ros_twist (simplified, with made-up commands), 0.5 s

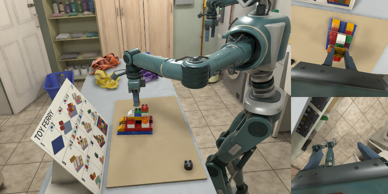R 346 -333 249, 0 0 -100, 0 -100 0, 110. L 420 451 142, 0 -1 -100, 49 -87 1, 31. Base. Camera -108 1189 644, 48 -74 -47, -85 -52 -5

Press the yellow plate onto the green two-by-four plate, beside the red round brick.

right_twist: {linear: {x: 0.000, y: 0.000, z: 0.000}, angular: {x: 0.00, y: 0.00, z: 0.00}}
right_gripper: {position: 0.110}
left_twist: {linear: {x: 0.002, y: 0.000, z: -0.036}, angular: {x: 0.03, y: 0.08, z: 0.00}}
left_gripper: {position: 0.021}
cmd_vel: {linear: {x: 0.000, y: 0.000}, angular: {z: 0.000}}
